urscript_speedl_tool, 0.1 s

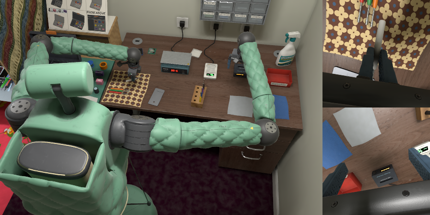R 381 1243 1156, 0 100 0, -92 0 39, 110. L -243 1402 1251, -12 99 2, 18 0 98, 11. Base. Camera 1673, -4 81 59, 100 5 0

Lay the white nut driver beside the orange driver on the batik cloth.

speedl(in_tool([0.000, 0.000, 0.000, 0.00, 0.00, 0.00]), a=5) # right
rq_move(0) # right
speedl(in_tool([0.145, -0.014, 0.042, 0.05, 0.52, 0.01]), a=5) # left
rq_move(255) # left
set_base([0.000, 0.000, 0.00])
